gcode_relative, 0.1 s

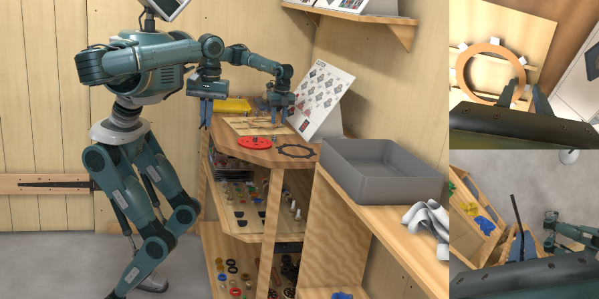R 382 -356 1027, 0 0 -100, -99 -13 0, 4. L 480 313 867, 0 0 -100, 82 58 0, 36. Base. Camera 758 -1472 1388, -25 90 -35, 95 30 7

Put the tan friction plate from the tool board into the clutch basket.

T1 G91 G1 X0.0 Y0.0 Z0.0 A0.0 B0.0 C0.0 S0.5
T2 G91 G1 X0.0 Y0.0 Z0.0 A0.0 B0.0 C0.0 S1.9
